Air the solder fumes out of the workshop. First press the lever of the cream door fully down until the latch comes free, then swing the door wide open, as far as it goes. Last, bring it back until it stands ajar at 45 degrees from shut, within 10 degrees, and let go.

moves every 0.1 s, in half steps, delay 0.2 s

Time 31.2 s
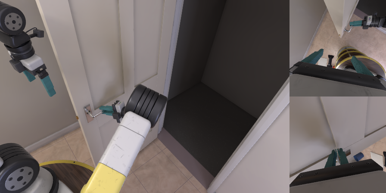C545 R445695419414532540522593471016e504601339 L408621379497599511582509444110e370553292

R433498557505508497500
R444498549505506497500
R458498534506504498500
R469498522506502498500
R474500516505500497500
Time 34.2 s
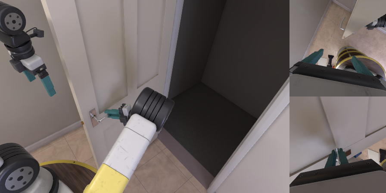C545 R457694409410531532523594475016e510602336 L408621379497599511582508444110e370553292

R593500449510494490500
R597500453510496490500
R600500458513498491500
R603500462513502491500e536504472
R606500469513504491500
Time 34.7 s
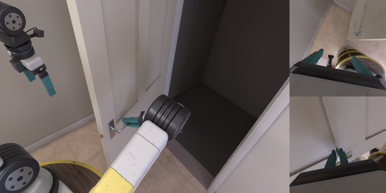C545 R482694395409532527528594481016e520602329 L408621379497599511582508443110e370553292

R605500475515504490500
R607500481517508490500
R606500487519510492500
R607500493519512492500
R606500498519516492500
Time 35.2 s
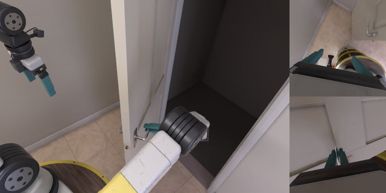C545 R511694388411533532531594487016e530606322 L408621379497599511582508443110e370553292

R596498503519516492500
R582498508518516494500e525528480
R559498510518514494500
R540498511517510496500
R519498509
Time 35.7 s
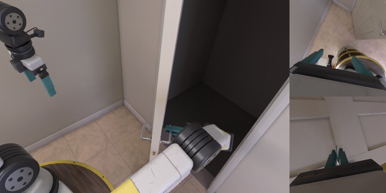C545 R536694387417533546533594492016e540614314 L408621379497599511582509443110e370552293

hold
hold
R496498508
R499498508510502497534
R499498508
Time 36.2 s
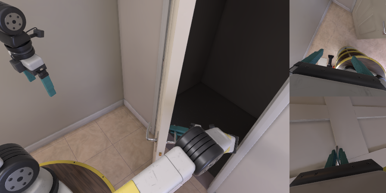C545 R540694387419532548533594493016e542617313 L408621379497599511582509444110e370553293

hold
hold
hold
hold
R500498497
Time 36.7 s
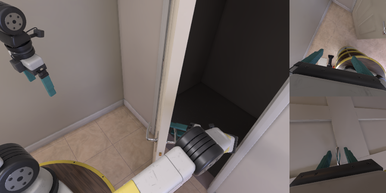C545 R540694388419531550534594496050e542617313 L408621379497599511582509444110e370552293

R516492491
R537484483
R559476476
R570472470
R561474472
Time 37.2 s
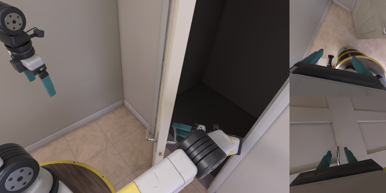C545 R548691385419531550534594497050e544619310 L408621379497599511582508443110e370553293

R544482479
R522490489
R505496497
hold
hold
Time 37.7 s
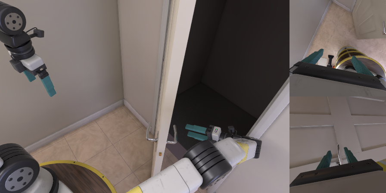C545 R559687381419531550534594497050e547624306 L408621379497599511582509444110e370553292

hold
hold
hold
R497500500
hold
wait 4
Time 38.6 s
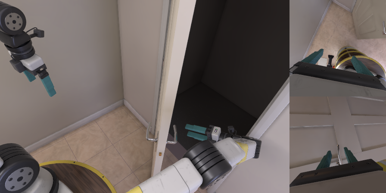C545 R559688381419531550534594497050e547624307 L408621379497599511582509444110e370553293

hold
hold
hold
hold
hold
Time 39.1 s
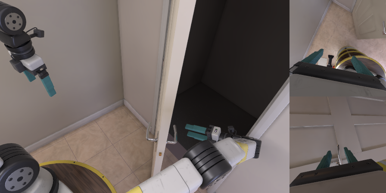C545 R559688381419531550534594497050e548624307 L408621379497599511582509444110e370553293

done
